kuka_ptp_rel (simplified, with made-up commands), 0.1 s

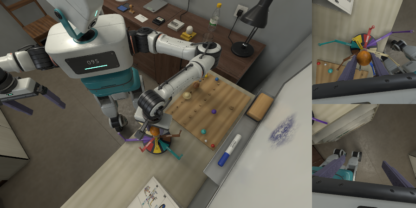R joints 127 61 -88 128 -53 105 -107, 283 -234 275, 0 0 -100, 0 -100 0, 128. L joints 104 46 -91 105 102 -96 -151, 441 205 173, 0 0 -100, -50 -87 0, 49. Torso joints 367. Base. Camera 636 200 785, -47 5 -88, 19 98 -5

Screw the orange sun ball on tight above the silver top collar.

L: GRIP(45.9)
